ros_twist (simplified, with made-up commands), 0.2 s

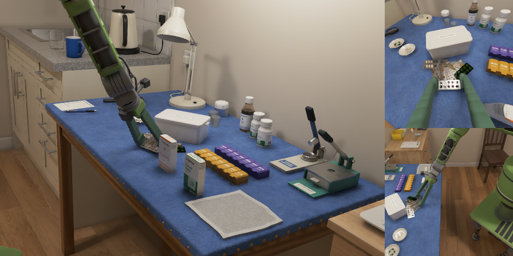R 580 588 29, 16 59 -79, 96 -27 0, 75. Camera 978 -769 596, -18 92 -34, 98 21 6

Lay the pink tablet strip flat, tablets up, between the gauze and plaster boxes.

twist: {linear: {x: -0.016, y: -0.050, z: 0.065}, angular: {x: 0.00, y: 0.00, z: 0.00}}
gripper: {position: 0.069}
